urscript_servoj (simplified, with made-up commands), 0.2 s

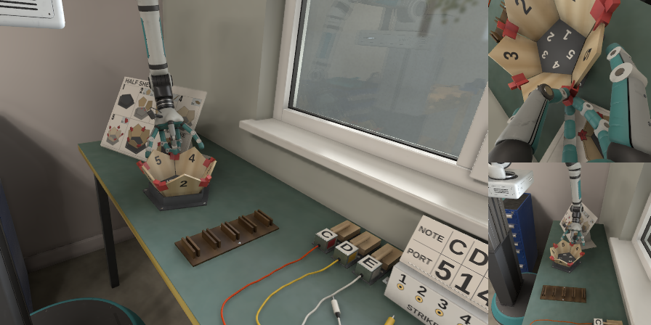R joints -24 76 95 -48 37 -3, 463 61 94, -6 -51 -86, 28 82 -51, 6, tips 0 -13 146, 89 -29 145, 5 9 144, -6 9 145, -89 -29 145. Torso joints 986. Base. Camera 50 -834 486, 58 71 -40, 79 -60 7
servoj([-0.4216, 1.3236, 1.6500, -0.8360, 0.6412, -0.0561])
rq_move(246)
set_thumb([0.000, -0.013, 0.146])
set_index([0.089, -0.029, 0.145])
set_middle([0.005, 0.009, 0.144])
set_ring([-0.006, 0.009, 0.145])
set_little([-0.089, -0.029, 0.145])
set_torso([0.986])
set_base([0.000, 0.000, 0.0000])

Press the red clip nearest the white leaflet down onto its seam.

servoj([-0.4099, 1.3470, 1.6439, -0.8572, 0.6170, -0.0431])
rq_move(237)
set_thumb([0.000, 0.016, 0.125])
set_index([0.088, -0.028, 0.146])
set_middle([-0.007, -0.009, 0.129])
set_ring([0.008, -0.011, 0.128])
set_torso([0.984])
set_base([0.000, 0.000, 0.0003])
